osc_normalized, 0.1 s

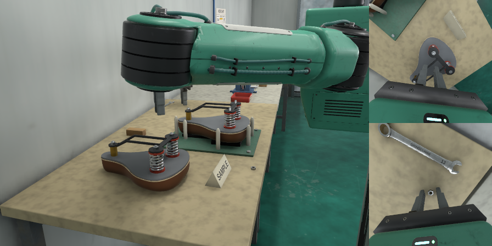R 734 -501 13, -1 -1 -100, 60 -80 0, 30. L 501 228 187, 0 0 -100, -63 78 0, 17. Base. Camera 118 969 414, 37 -88 -31, -93 -38 -3

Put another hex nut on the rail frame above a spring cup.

[0.000, 0.000, -0.002, 0.000, 0.000, 0.000, 0.99, 0.000, 0.000, 0.000, 0.000, 0.000, 0.000, 0.68, 0.000, 0.000, 0.000]
